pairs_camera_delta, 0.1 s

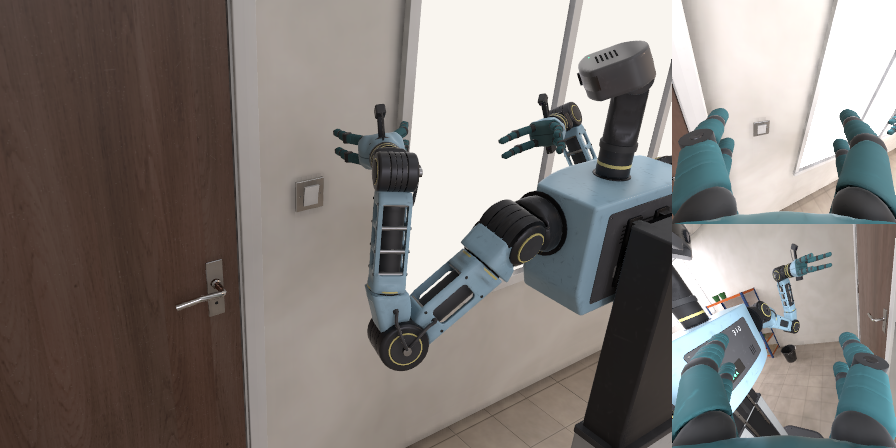R 454 -184 1488, -60 40 -70, -76 2 65, 112, tips 19 -66 131, 19 66 131, -19 66 131, -19 -66 131. L 71 -167 1255, -12 -37 92, 99 -12 8, 112, tips 19 66 131, 19 -66 131, -19 -66 131, -19 66 131. Camera 1820, 3 -90 -44

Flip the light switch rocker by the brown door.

R: position x=-1 y=+0 z=+0 | L: position x=+0 y=+0 z=+2
